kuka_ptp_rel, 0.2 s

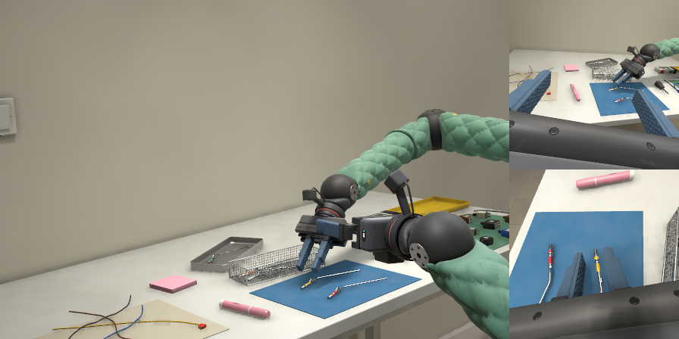R joints 98 68 -107 121 -88 29 -7, 730 -227 48, 44 65 -63, 83 -56 0, 26. L joints 36 51 -22 128 -87 39 -21, 686 153 233, 44 -90 -7, -90 -43 -11, 110. Torso joints 495. Camera 863 1308 534, -2 -99 -17, -100 3 -5

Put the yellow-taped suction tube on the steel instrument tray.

R: PTP_REL {A1 -1.28, A2 -0.20, A3 -0.33, A4 -0.23, A5 -1.37, A6 -1.10, A7 1.05}
